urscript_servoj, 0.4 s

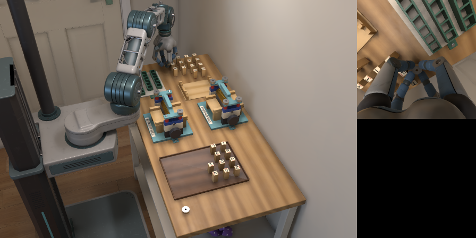R joints -4 -51 49 67 -1 64 -40, 509 419 51, 0 1 -100, -10 100 1, 19, tips 0 -18 157, 20 0 157, 0 20 157, -19 0 155. Torso joints 589. Base. Camera 52 -1112 1141, 24 70 -68, 95 -32 0
servoj([-0.0751, -0.8817, 0.8528, 1.1734, -0.0112, 1.1115, -0.7028])
rq_move(224)
set_thumb([0.000, -0.018, 0.157])
set_index([0.020, 0.000, 0.157])
set_middle([0.000, 0.020, 0.157])
set_ring([-0.019, 0.000, 0.155])
set_torso([0.589])
set_base([0.000, 0.000, 0.0000])

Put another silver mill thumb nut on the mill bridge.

servoj([0.1356, -1.0819, 0.6053, 1.3405, 0.0007, 1.1955, -1.1379])
rq_move(249)
set_thumb([0.000, -0.009, 0.153])
set_index([0.007, 0.001, 0.151])
set_middle([0.000, 0.007, 0.151])
set_ring([-0.010, 0.001, 0.151])
set_torso([0.588])
set_base([0.000, 0.000, -0.0003])
